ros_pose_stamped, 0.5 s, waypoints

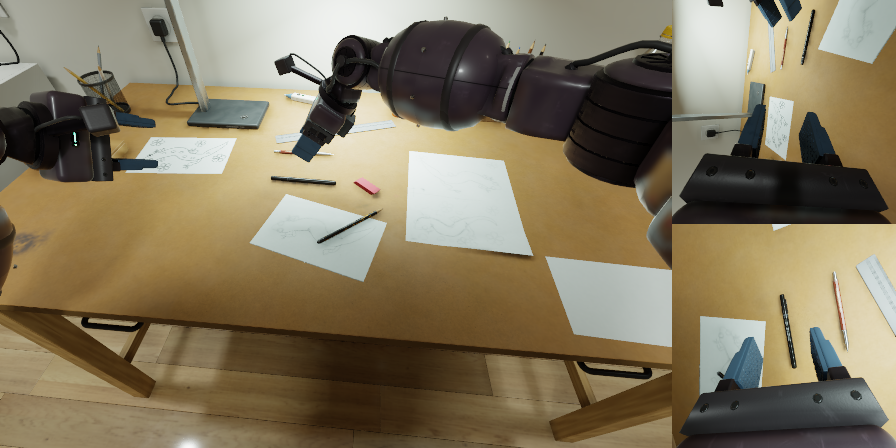R 815 108 103, 2 54 -84, 100 -6 -1, 58. L 650 307 198, 73 -41 -54, -59 0 -80, 43. Camera 305 7 446, 66 6 -75, 9 -100 0
right_pose: {position: {x: 0.8152, y: 0.1081, z: 0.1030}, orientation: {x: -0.699, y: -0.659, z: -0.199, w: 0.195}}
right_gripper: {position: 0.0580}
left_pose: {position: {x: 0.6497, y: 0.3072, z: 0.1981}, orientation: {x: -0.551, y: 0.684, z: -0.443, w: 0.179}}
left_gripper: {position: 0.0426}

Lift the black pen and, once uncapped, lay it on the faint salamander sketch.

right_pose: {position: {x: 0.8161, y: 0.0964, z: 0.0201}, orientation: {x: -0.700, y: -0.675, z: -0.164, w: 0.165}}
right_gripper: {position: 0.0320}
left_pose: {position: {x: 0.6499, y: 0.3071, z: 0.1976}, orientation: {x: -0.550, y: 0.685, z: -0.443, w: 0.179}}
